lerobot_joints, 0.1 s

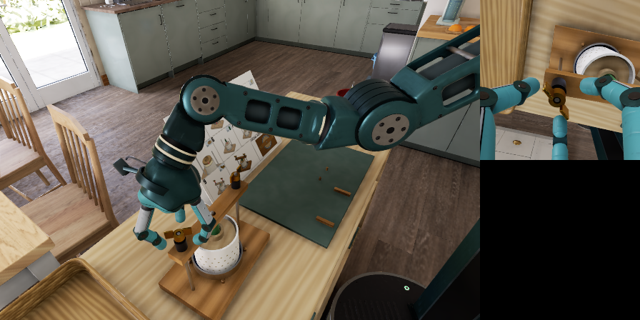R joints -9 51 56 24 -72 145, 682 136 228, 3 2 -100, -73 -68 -4, 54, tips 0 -35 153, 30 17 152, -30 17 152. Torso joints 743. Base. Camera 542 436 626, 7 -79 -61, -100 -7 -3
{"j1.pos": -8.6, "j2.pos": 51.4, "j3.pos": 55.9, "j4.pos": 23.5, "j5.pos": -71.7, "j6.pos": 145.2, "grip.pos": 36, "thumb_x.pos": 0.0, "thumb_y.pos": -35.4, "thumb_z.pos": 152.6, "index_x.pos": 30.3, "index_y.pos": 17.5, "index_z.pos": 152.0, "middle_x.pos": -30.2, "middle_y.pos": 17.4, "middle_z.pos": 152.1, "t1.pos": 743.4, "forward.pos": 0.0, "left.pos": 0.0, "turn_left.pos": 0.0}

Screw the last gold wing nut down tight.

{"j1.pos": -5.5, "j2.pos": 46.2, "j3.pos": 64.3, "j4.pos": 29.2, "j5.pos": -71.5, "j6.pos": 142.6, "grip.pos": 37, "thumb_x.pos": 0.0, "thumb_y.pos": -36.0, "thumb_z.pos": 152.6, "index_x.pos": 30.4, "index_y.pos": 17.6, "index_z.pos": 152.0, "middle_x.pos": -30.1, "middle_y.pos": 17.9, "middle_z.pos": 152.0, "t1.pos": 743.4, "forward.pos": 0.0, "left.pos": 0.0, "turn_left.pos": 0.0}
